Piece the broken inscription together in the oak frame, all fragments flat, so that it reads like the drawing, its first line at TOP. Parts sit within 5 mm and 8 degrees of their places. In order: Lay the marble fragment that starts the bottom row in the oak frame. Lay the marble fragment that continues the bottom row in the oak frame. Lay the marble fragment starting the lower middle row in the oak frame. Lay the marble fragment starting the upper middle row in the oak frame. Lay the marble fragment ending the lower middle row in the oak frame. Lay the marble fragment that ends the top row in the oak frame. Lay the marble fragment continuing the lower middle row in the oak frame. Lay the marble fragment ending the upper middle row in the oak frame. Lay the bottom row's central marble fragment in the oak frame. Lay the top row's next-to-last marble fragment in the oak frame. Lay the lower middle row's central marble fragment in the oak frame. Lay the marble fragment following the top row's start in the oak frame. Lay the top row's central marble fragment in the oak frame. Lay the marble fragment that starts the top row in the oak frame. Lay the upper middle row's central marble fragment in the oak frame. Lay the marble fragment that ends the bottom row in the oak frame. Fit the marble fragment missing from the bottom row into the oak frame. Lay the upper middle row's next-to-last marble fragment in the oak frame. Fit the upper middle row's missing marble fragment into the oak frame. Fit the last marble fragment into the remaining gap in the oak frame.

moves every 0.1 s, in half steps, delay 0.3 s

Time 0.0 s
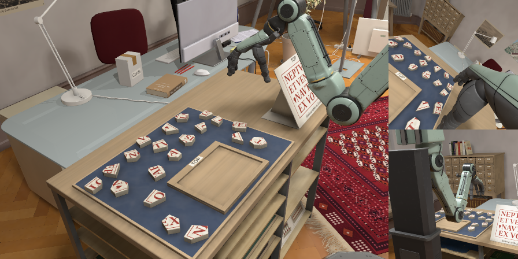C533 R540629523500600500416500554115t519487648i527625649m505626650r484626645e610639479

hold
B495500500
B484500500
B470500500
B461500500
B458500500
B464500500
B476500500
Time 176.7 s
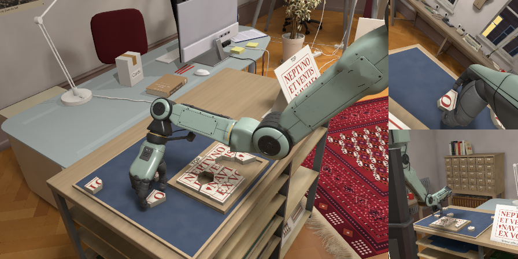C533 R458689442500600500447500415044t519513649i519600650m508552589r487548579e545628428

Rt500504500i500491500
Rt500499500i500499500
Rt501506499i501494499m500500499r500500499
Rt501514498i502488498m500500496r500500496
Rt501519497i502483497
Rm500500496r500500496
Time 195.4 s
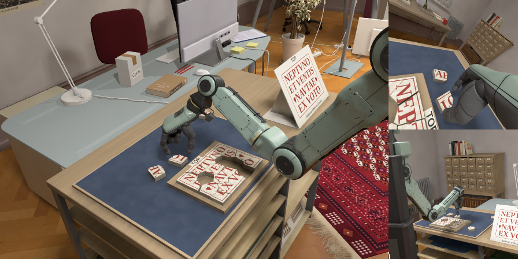C533 R476682489500600499400500506034t519519649i519593650m508552590r487548580e561652435

R500502500500570498500
R498502500502570499500
R499502498502570499500
R499500498500570498500
R500500500500572498500
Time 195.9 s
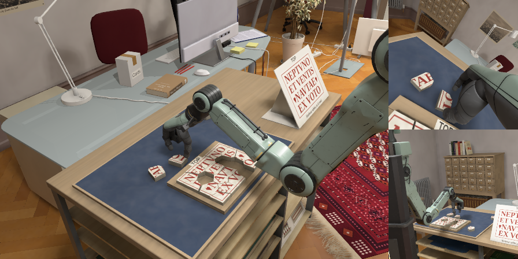C533 R476681489500600499427500569034t519519649i519593650m508552590r487548580e564657424

R500502502500574498500
R498502500500574498500
R498500500500576498500
R498500500499576498500
R498500500499566498500
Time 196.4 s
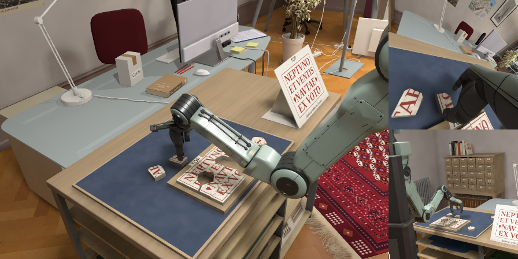C533 R476682489499600500488500599034t519519649i519593650m508552590r487548580e556655420

R498500500499552498500
R500500498499534498500
R500498500500520498500
R500500500
hold
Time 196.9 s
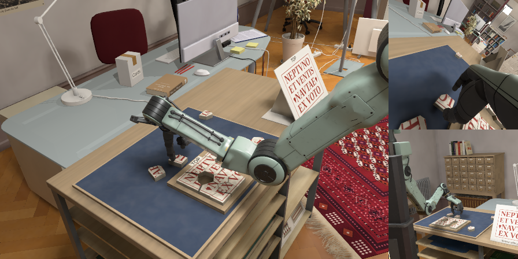C533 R475682489499600500547500588034t519519649i519593650m508552590r487548580e542646424

hold
hold
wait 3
R500508498498502500500
R500518498
R500524500
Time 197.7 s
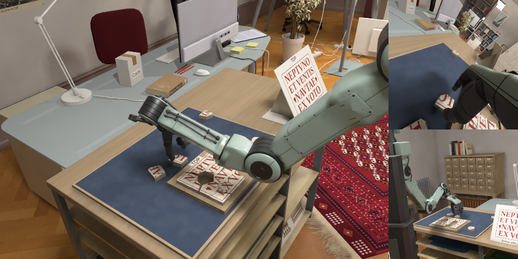C533 R476682489500600500552500586034t519519649i519593650m508552590r487548580e539644425

R500528500t500502500i500498500
R500524500t500503500i500497500
R500518500t501508499i501492499m500500497r500500498
R500512500t500502500i500497500m499500500r500500501
R500506500t500504500i500496500r500500501
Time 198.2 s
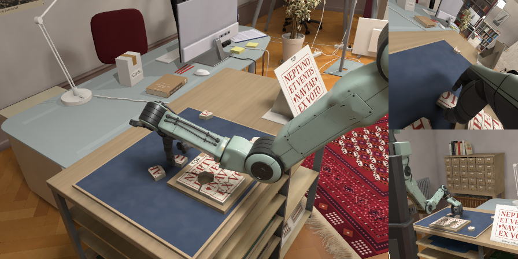C533 R476687489500600499552500585033t519520649i519592650m508552590r487548580e539645425

Rt500498500i500497500m500500502r500500501
Ri500495500
Rt500498500i500495500
Rt500504500i500497500
Rt501511499i501492498m500500497r500500497
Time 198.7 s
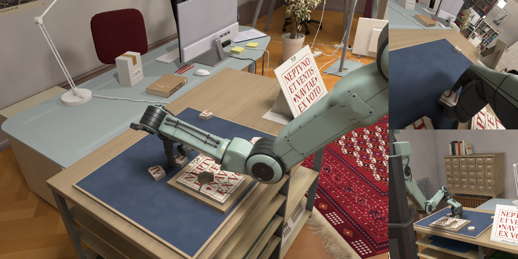C533 R476690489500600499552500585026t519524649i520586650m508552589r487548580e540645424

Rt501518497i502486496m500499496r500500496
Rt501518497i502484496
Rt501519496i502483496m500500496r500500497
R500498500m500500496r500500497
R500494500m500500496r500500497
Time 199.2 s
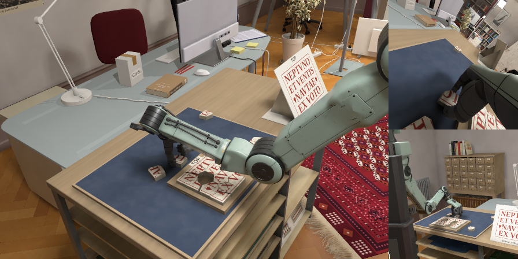C533 R476690489500600499552500585023t520525649i520583650m508551587r487549577e540645424

R500484500m500500496r500501497
R500466500m500500496r500501497
R504454499500496500500
R523456491500484500500m500501497r500501497
R541464483500470500500
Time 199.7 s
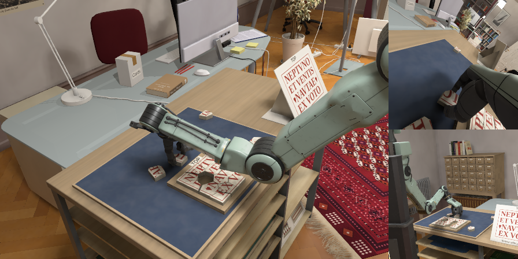C533 R476687489500600499552500585022t519526648i520583650m508551581r487549572e540645424

R552474480500462500500
R561486478500456500500m500502498r500501498
R566496475500452498500
R568498473500452498500
R573498472500448500500
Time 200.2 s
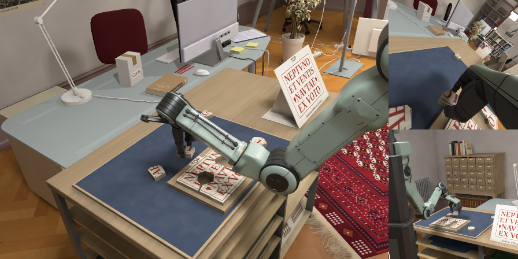C533 R485677485500600499530501595023t519526648i520583650m508553577r487550569e549652421

R582500468500440500500
R586500467498436500500
R586502467498436500500
R582504468500440500500
R579504470500442500500
